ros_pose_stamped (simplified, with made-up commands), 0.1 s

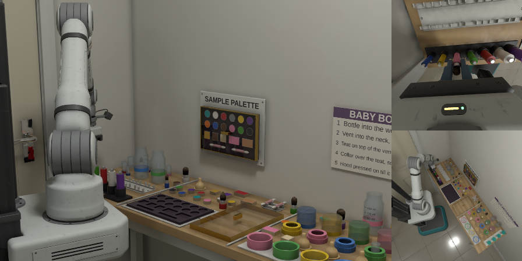R 263 480 98, 0 0 -100, 29 -96 0, 19. Base. Camera -371 -1378 613, 48 85 -21, 87 -50 0
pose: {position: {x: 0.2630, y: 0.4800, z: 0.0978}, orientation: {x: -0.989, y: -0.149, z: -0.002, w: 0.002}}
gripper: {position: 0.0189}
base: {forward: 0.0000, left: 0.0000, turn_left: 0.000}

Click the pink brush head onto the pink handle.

pose: {position: {x: 0.2630, y: 0.4792, z: 0.0986}, orientation: {x: -0.989, y: -0.149, z: -0.001, w: 0.001}}
gripper: {position: 0.0297}
